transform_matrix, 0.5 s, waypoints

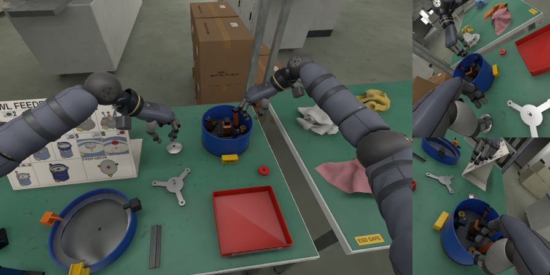R 635 -236 970, 0 1 -100, 20 98 1, 18, tips 16 33 123, 23 65 125, 6 66 124, -10 40 65, -22 39 59. L 533 73 1002, 0 1 -100, -32 95 1, 22, tips 15 -28 125, 24 -65 126, 6 -65 125, -10 -40 66, -22 -39 60. Base. Head -6 48. Camera 129 -9 1438, 67 -7 -74, -11 -99 0
right matrix: -0.980 0.199 0.000 0.635 0.199 0.980 0.013 -0.236 0.003 0.013 -1.000 0.970; gripper: 0.018; thumb: 0.016 0.033 0.123; index: 0.023 0.065 0.125; middle: 0.006 0.066 0.124; ring: -0.010 0.040 0.065; little: -0.022 0.039 0.059
left matrix: -0.949 -0.316 -0.003 0.533 -0.316 0.949 0.006 0.073 0.001 0.006 -1.000 1.002; gripper: 0.022; thumb: 0.015 -0.028 0.125; index: 0.024 -0.065 0.126; middle: 0.006 -0.065 0.125; ring: -0.010 -0.040 0.066; little: -0.022 -0.039 0.060
base: 0.000 0.000 0.000
head: -0.112 0.836

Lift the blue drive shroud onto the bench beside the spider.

right matrix: -0.984 0.177 0.006 0.639 0.177 0.984 0.003 -0.246 -0.005 0.004 -1.000 0.960; gripper: 0.019; thumb: 0.015 0.028 0.124; index: 0.024 0.066 0.126; middle: 0.006 0.065 0.126; ring: -0.010 0.040 0.067; little: -0.021 0.039 0.060
left matrix: -0.919 -0.393 -0.001 0.607 -0.393 0.919 -0.002 -0.043 0.002 -0.002 -1.000 0.976; gripper: 0.023; middle: 0.006 -0.066 0.125; little: -0.021 -0.039 0.060
head: -0.113 0.838
